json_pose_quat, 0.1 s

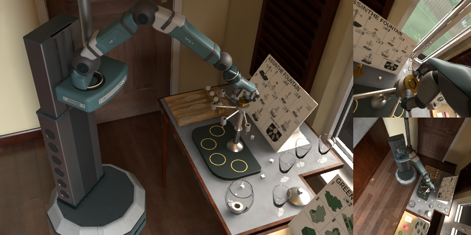R 670 266 293, 0 -1 -100, 92 39 0, 26, tips 16 19 107, 16 75 107, 7 45 63. Base. Camera 1007 -1072 1415, -32 66 -67, 88 47 4
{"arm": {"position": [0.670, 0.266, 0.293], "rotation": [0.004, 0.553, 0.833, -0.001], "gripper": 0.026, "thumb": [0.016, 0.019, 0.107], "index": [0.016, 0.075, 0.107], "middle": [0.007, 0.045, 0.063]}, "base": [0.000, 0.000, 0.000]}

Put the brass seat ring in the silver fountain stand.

{"arm": {"position": [0.670, 0.266, 0.285], "rotation": [0.005, 0.555, 0.832, 0.003], "gripper": 0.011, "thumb": [0.017, 0.027, 0.104], "index": [0.017, 0.067, 0.105], "middle": [0.007, 0.045, 0.062]}}
